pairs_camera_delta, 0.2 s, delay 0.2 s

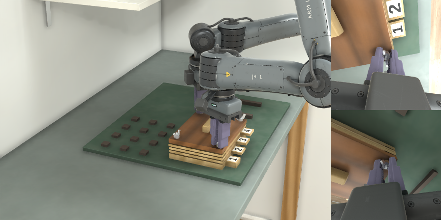R 101 -8 1589, 1 91 41, -20 -40 90, 13. L 139 79 1404, 1 91 41, 66 31 -69, 13. Base. Camera 737, -1 -91 -41

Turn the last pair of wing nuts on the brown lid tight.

R: position x=+1 y=+2 z=+1 rotation rx=+0.2 ry=+8.0 rz=+3.8 grip=-6 | L: position x=+1 y=-1 z=-1 rotation rx=+0.0 ry=+8.0 rz=+3.5 grip=-6 | base forward=+0 left=+0 turn_left=+0.0
